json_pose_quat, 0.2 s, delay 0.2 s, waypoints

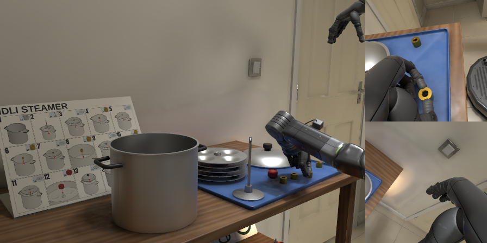R 435 41 459, 0 0 -100, 100 0 0, 96, tips 15 -12 123, 21 106 124, 4 106 125, -13 107 122, -28 104 102. L 372 335 16, -31 -14 -94, -42 91 0, 8, tips 17 -31 106, 18 -63 108, 6 -45 63, -10 -43 56, -22 -41 51. Base. Camera -234 1372 403, 76 -63 -18, -64 -77 0
{"right": {"position": [0.435, 0.041, 0.459], "rotation": [0.000, 0.708, 0.707, -0.002], "gripper": 0.096, "thumb": [0.015, -0.012, 0.123], "index": [0.021, 0.106, 0.124], "middle": [0.004, 0.106, 0.125], "ring": [-0.013, 0.107, 0.122], "little": [-0.028, 0.104, 0.102]}, "left": {"position": [0.372, 0.335, 0.016], "rotation": [0.170, 0.214, -0.961, 0.036], "gripper": 0.008, "thumb": [0.017, -0.031, 0.106], "index": [0.018, -0.063, 0.108], "middle": [0.006, -0.045, 0.063], "ring": [-0.010, -0.043, 0.056], "little": [-0.022, -0.041, 0.051]}, "base": [0.000, 0.000, 0.000]}

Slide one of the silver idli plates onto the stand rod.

{"right": {"rotation": [0.000, 0.708, 0.706, 0.000]}, "left": {"position": [0.371, 0.334, 0.008], "rotation": [0.170, 0.215, -0.961, 0.036], "gripper": 0.000, "thumb": [0.019, -0.038, 0.103], "index": [0.019, -0.056, 0.105]}}
